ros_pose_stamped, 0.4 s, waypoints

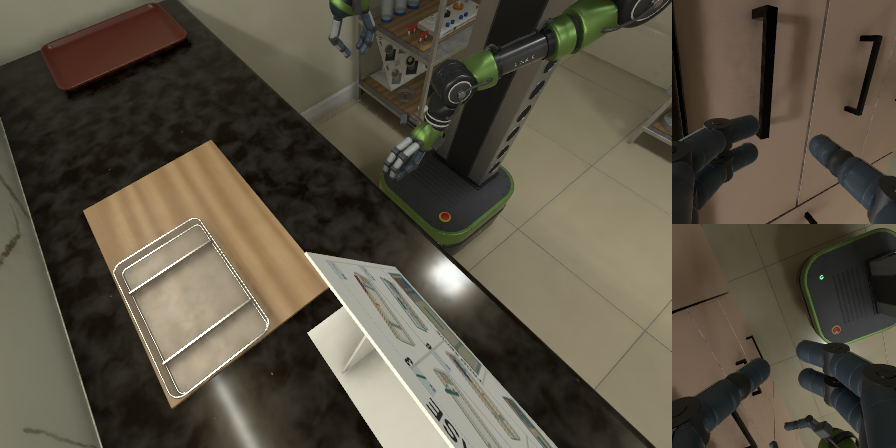R 381 -152 290, -7 2 -100, -96 26 8, 19, tips 0 -19 145, 12 18 147, -12 18 146. L 464 108 118, 82 0 -57, -57 1 -82, 37, tips 0 28 146, 12 -27 147, -12 -26 147. Base. Camera 869 455 773, -26 -43 -86, -79 61 -6
right_pose: {position: {x: 0.3810, y: -0.1525, z: 0.2903}, orientation: {x: 0.606, y: -0.795, z: -0.030, w: 0.023}}
right_gripper: {position: 0.0194}
right_thumb: {thumb_x: 0.0000, thumb_y: -0.0189, thumb_z: 0.1452}
right_index: {index_x: 0.0115, index_y: 0.0175, index_z: 0.1470}
right_middle: {middle_x: -0.0115, middle_y: 0.0176, middle_z: 0.1464}
left_pose: {position: {x: 0.4635, y: 0.1077, z: 0.1179}, orientation: {x: -0.625, y: 0.629, z: -0.327, w: 0.328}}
left_gripper: {position: 0.0369}
left_thumb: {thumb_x: 0.0000, thumb_y: 0.0275, thumb_z: 0.1458}
left_index: {index_x: 0.0115, index_y: -0.0266, index_z: 0.1469}
left_middle: {middle_x: -0.0115, middle_y: -0.0264, middle_z: 0.1472}
base: {forward: 0.0000, left: 0.0000, turn_left: 0.000}

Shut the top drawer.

right_pose: {position: {x: 0.3813, y: -0.1526, z: 0.2902}, orientation: {x: 0.606, y: -0.795, z: -0.030, w: 0.023}}
right_gripper: {position: 0.0195}
right_thumb: {thumb_x: 0.0000, thumb_y: -0.0190, thumb_z: 0.1452}
right_index: {index_x: 0.0115, index_y: 0.0176, index_z: 0.1470}
right_middle: {middle_x: -0.0115, middle_y: 0.0177, middle_z: 0.1464}
left_pose: {position: {x: 0.4582, y: 0.1077, z: 0.1204}, orientation: {x: -0.624, y: 0.629, z: -0.328, w: 0.328}}
left_gripper: {position: 0.0367}
left_index: {index_x: 0.0115, index_y: -0.0262, index_z: 0.1469}
left_middle: {middle_x: -0.0115, middle_y: -0.0261, middle_z: 0.1471}
base: {forward: 0.0002, left: 0.0000, turn_left: 0.000}
